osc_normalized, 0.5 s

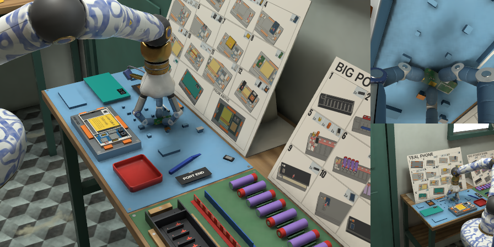R 511 -176 8, 0 0 -100, 97 -24 0, 25, tips 0 -22 132, 17 9 132, -18 9 132. Base. Camera -206 -1054 717, 57 62 -53, 73 -68 0

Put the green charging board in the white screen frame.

[-0.322, 0.284, 0.226, 0.014, 0.072, 0.024, 0.86, 0.000, 0.000, 0.000, 0.000, 0.000, 0.000, 0.000, 0.000, 0.000, 0.000, 0.000, 0.000]
